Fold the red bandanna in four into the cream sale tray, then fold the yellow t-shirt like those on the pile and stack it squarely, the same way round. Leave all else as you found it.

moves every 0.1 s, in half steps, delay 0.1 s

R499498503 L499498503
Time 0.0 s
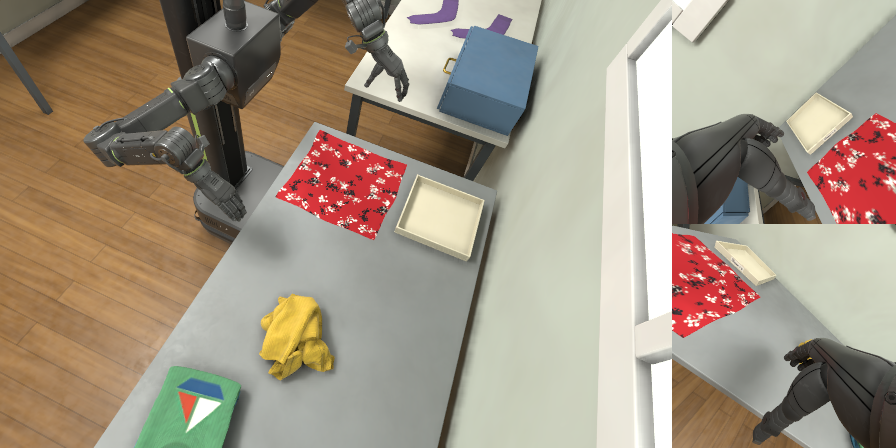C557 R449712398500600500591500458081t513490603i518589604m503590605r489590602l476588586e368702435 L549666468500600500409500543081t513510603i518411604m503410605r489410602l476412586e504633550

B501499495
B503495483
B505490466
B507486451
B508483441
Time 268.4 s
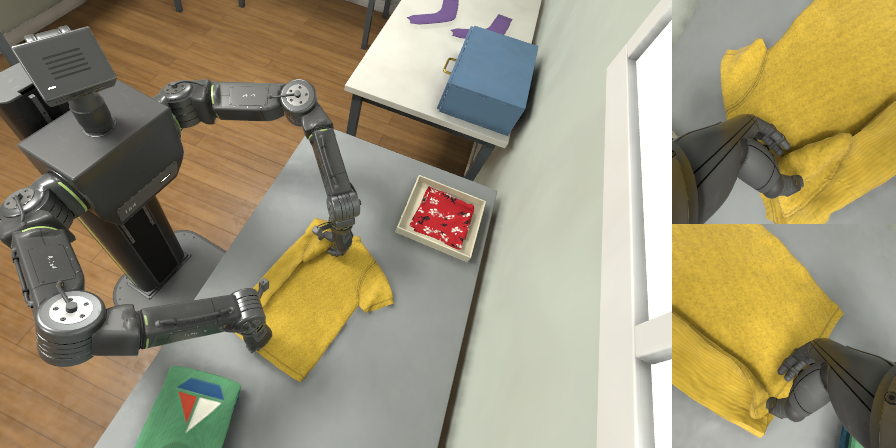C557 R471742326453582533567558454031t512517604i518561605m504561605r490561602l477563592e407664300 L518741388453582533433443547036t513485604i518436605m504436605r489437602l477435592e492668451

R521496484496500495500 L522496486498500495500
R521492484495500493500 L522492486495500493500
R520486485494500492500 L520486487494500492500
R520484485493500490500 L520484487493500490500e500494485
R519480487493500488500t500499500i500501500m500501500r500501500l500501500 L519480487493500488500i500499500r500499500l500499500e499488492
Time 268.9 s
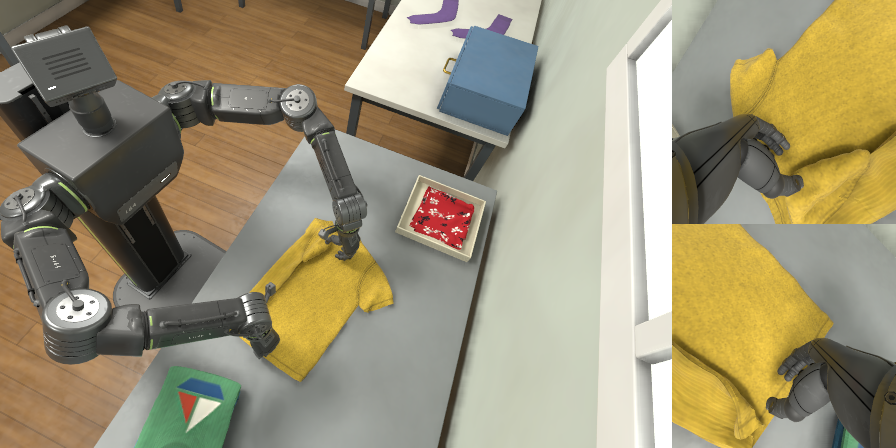C557 R476741322456584531569554452031t512517604i518561605m504561605r490561602l477563592e409665302 L522740384456584531431446548036t513485604i518436605m504436605r489437602l477435592e492669447

R513472490488500483500 L516472491488502483500
R508462494483500477500t500498500i500502500m500502500r500502500l500502500e484462498 L510462498483502477500t500501500m500499500r500498500l500498500
R502456499481498471500l500502500e476454495 L505456502481502471500i500499500
R500452500480498469500t500498500i500502500m500503500r500503500l500503500 L504452505478502470500t500502500i500499500m500498500r501498500l500498500
R500454500480496469500r500502500 L503452507477504468500i500499500
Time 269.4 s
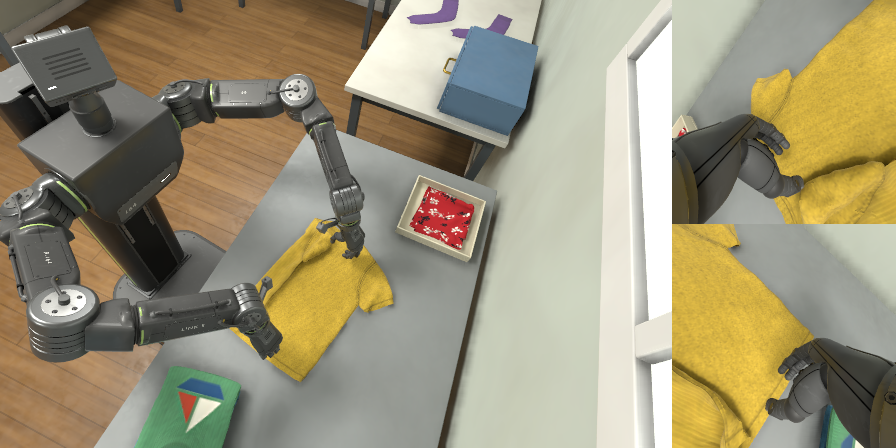C557 R479735320469592522576538447034t512516604i518563605m504563605r490563602l477565592e407659301 L526733383469592523425462554038t513486604i518435605m504435605r489435602l477433592e492664451

R500454500480496469500t500497500i500502500m500503500r500503500l500503500 L504454505477504468500t500502500i500498500m500498500r500498500
R500454500479496468500e472478491 L504454505478504470500r500499500
R500456500480498469500r500501500e469490485 L502456505479502472500
R500468500486498478500 L502468504485502480500
hold
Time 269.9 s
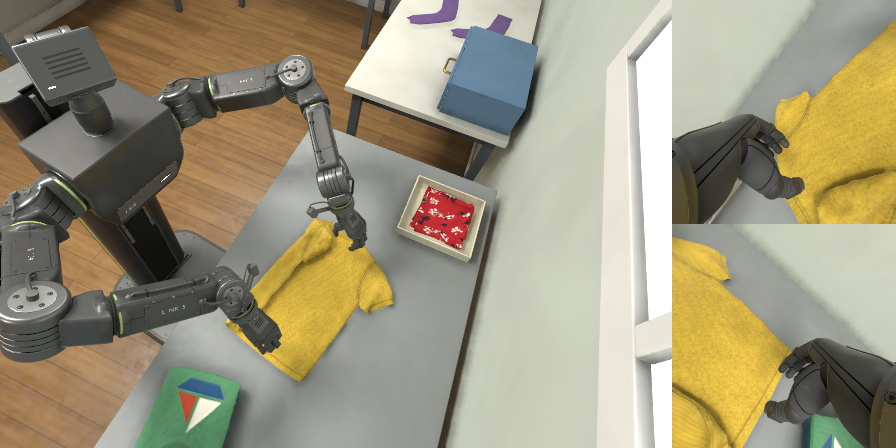C557 R480726319489599507583513446040t512513604i518565605m504566605r490566602l477568592e400652299 L528724383490599508421487559042t513488604i518433605m504433605r490433602l477432592e490659463

L498494501
L498498501499500498500
hold
hold
hold
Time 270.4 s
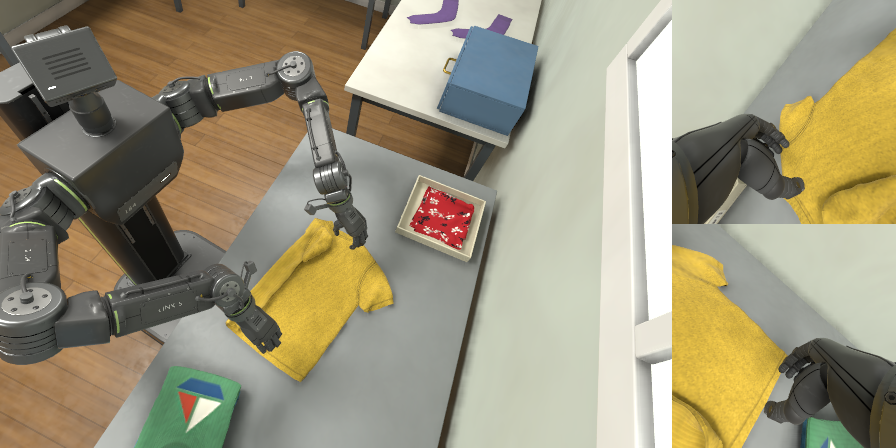C557 R480725319492600505583509446040t512513604i518565605m504566605r490566602l477568592e399652299 L528723383493600506421491560042t513488604i518433605m504433605r490433602l477432592e489659465

B503500500
B513500499
B525500498
B536500498
B541501498
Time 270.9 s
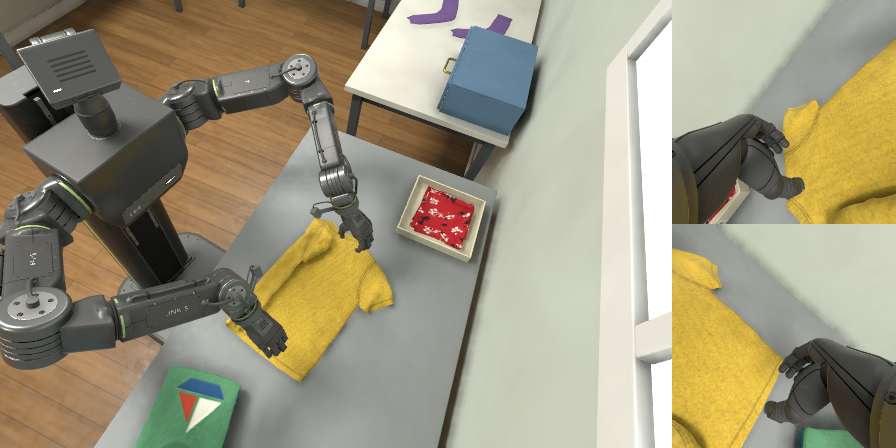C557 R486724315493600505583509445040t512513604i518565605m504566605r490566602l477568592e403653296 L534723379493600505421491560042t513488604i518433605m504433605r490433602l477432592e494659462

B541501498
B535500498
B524500499
B511500499
hold
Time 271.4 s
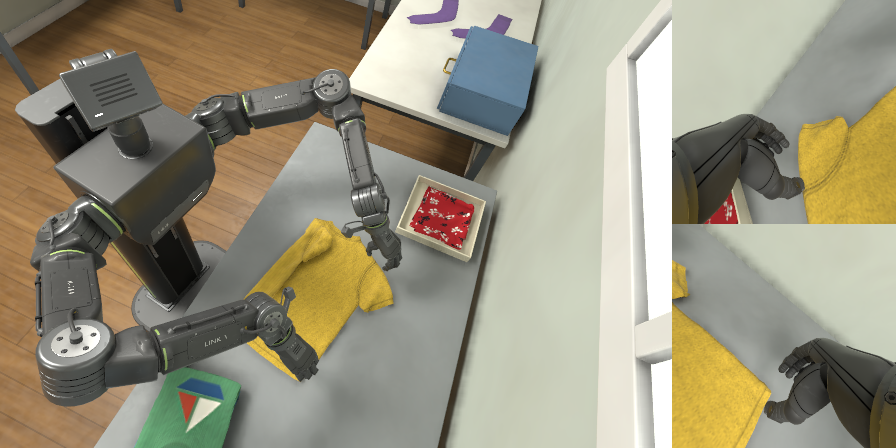C557 R502725305492600505583509445040t512513604i518565605m504566605r490566602l477568592e419652286 L551724369493600506421491561042t513488604i518433605m504433605r490433602l477432592e511659452

hold
hold
hold
hold
hold
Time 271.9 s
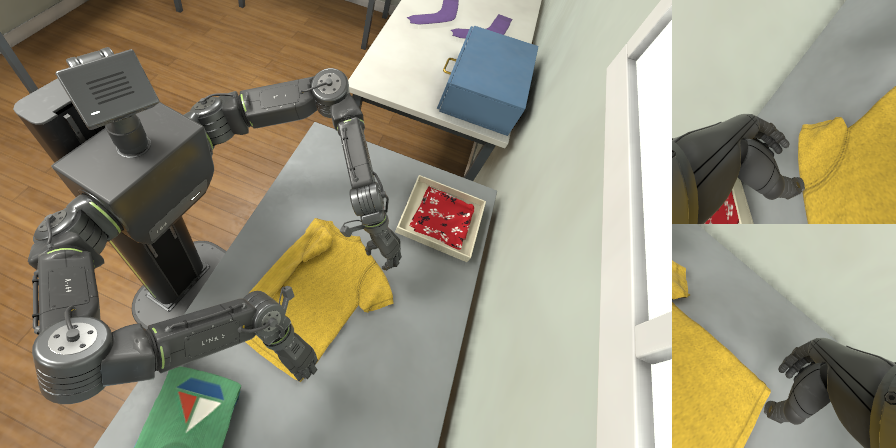C557 R501725305492600505583509445040t512513604i518565605m504566605r490566602l477568592e420652286 L550723369493600506421491561042t513488604i518433605m504433605r490433602l477432592e512659451

hold
R495514498498500496500 L508514483498498496500t500501500r500499500l500499499
R496530495498502495500 L521534462496496495500i500499500m500499500l500498500
R496544491498502495500 L531550447495496493500l500498500
R495548489495504493500 L533554442494496492500t500502500i500498500m500498500r500498500l500498500
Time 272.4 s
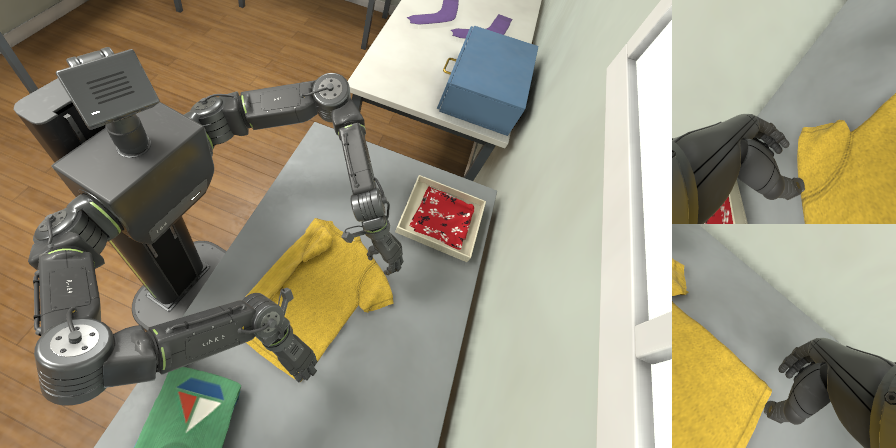C557 R501727305494600504583507444040t512513604i518565605m504566605r490566602l477568592e420654285 L552726365494600504420493560043t512488604i518433605m504433605r490432602l477430592e513660448

R493550490495504493500 L533552442494494492500
R494546492495502493500 L530548445492494492500t500501500r500499500
R496532495498502495500 L522534462
L513518479496498495500
hold
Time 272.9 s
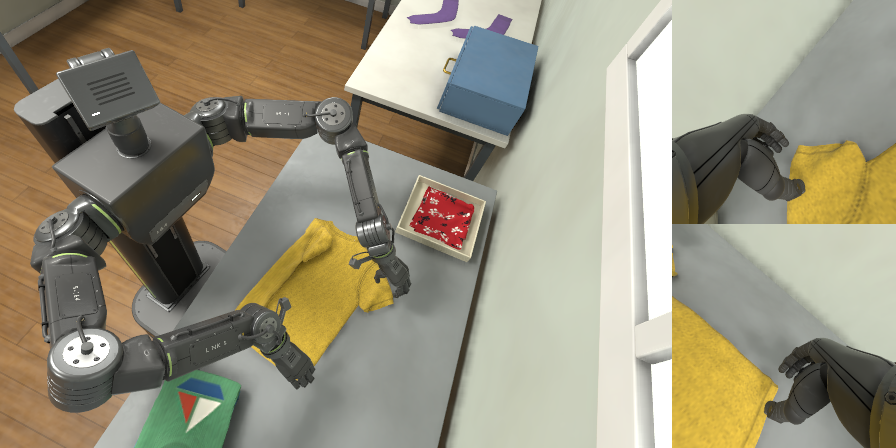C557 R501737302498600501582502443040t512513604i518565605m504566605r490566602l477568592e421659284 L558736355498600501418498558046t512490604i518431605m504431605r490431602l477429592e514667436

hold
hold
hold
R500510500 L498510501
R501520497 L498520501e501506487
R503528497e507530497 L498528501
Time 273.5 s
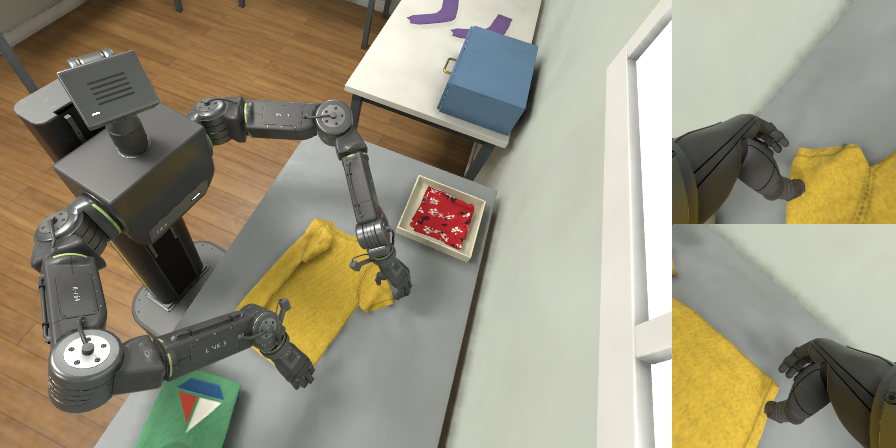C557 R500737303498600501582502442040t512513604i518565605m504566605r490566602l477568592e421660284 L559737354499600500418499557046t512490604i518431605m504431605r490431602l477429592e515668435

R503530497e507538495 L499530498
R502530499e507532497 L498528501
R500526500 L498524501
R498520501 L498520501
R498516501 L498518501
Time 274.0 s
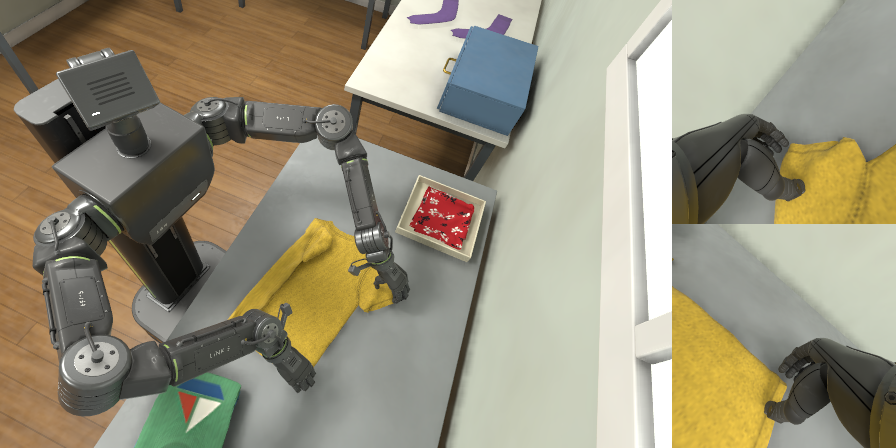C557 R501743302498600501582502442040t512513604i518565605m504566605r490566602l477568592e422665283 L559743354499600500418499557046t512490604i518431605m504431605r490431602l477429592e515670433

R498514501 L498514501
R498512501 L498510501
hold
hold
hold
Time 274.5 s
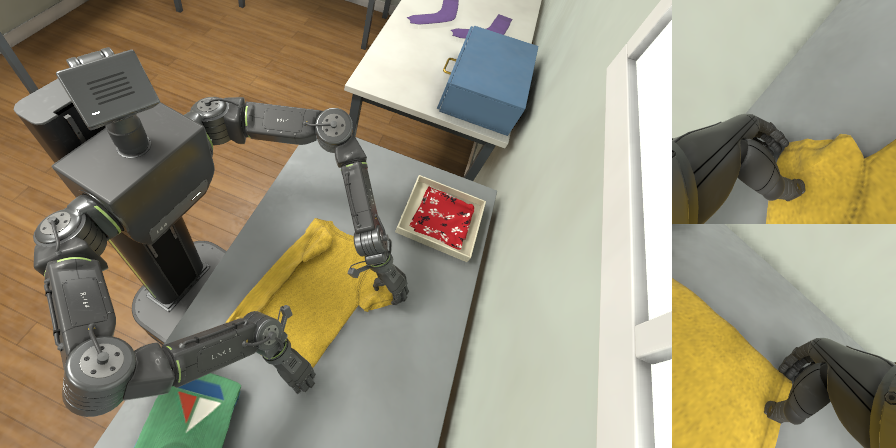C557 R501746302498600501582502442040t512513604i518565605m504566605r490566602l477568592e422667283 L559746354500600500418500557046t512490604i518431605m504431605r490431602l477429592e515672432

Rt501502500i500499500r500496500l500496500 Lt500497500i500501500r500504500l500504500
Rt501508500i500496500m500498500r500494500l500494500 Lt501491500i500504500m500502500r500506500l500506500
Rt501514498i500493499m500497499r500495500 Lt501486498i499507499m500504499
Rt501515498i500492499m500496500 Lt501485497i499509499m500505499l500503500
Rt501513498i500493499m500495500r500497500l500497500 Lt501487497i500508499m500505499r500504500l500504500
